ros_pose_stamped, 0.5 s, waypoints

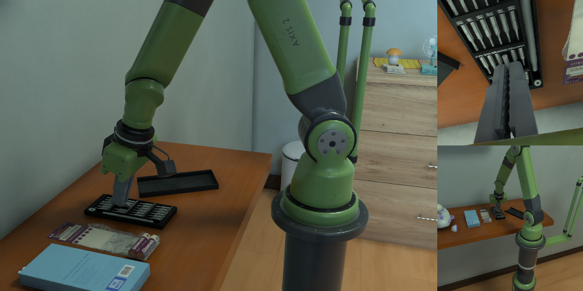R 353 81 14, 30 -1 -95, 4 100 0, 3. Camera -24 702 431, 26 -88 -39, -96 -28 -1
pose: {position: {x: 0.3527, y: 0.0811, z: 0.0138}, orientation: {x: 0.017, y: 0.988, z: -0.002, w: 0.150}}
gripper: {position: 0.0032}

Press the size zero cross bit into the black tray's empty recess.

pose: {position: {x: 0.3546, y: 0.0806, z: 0.0087}, orientation: {x: 0.017, y: 0.988, z: -0.002, w: 0.150}}
gripper: {position: 0.0003}
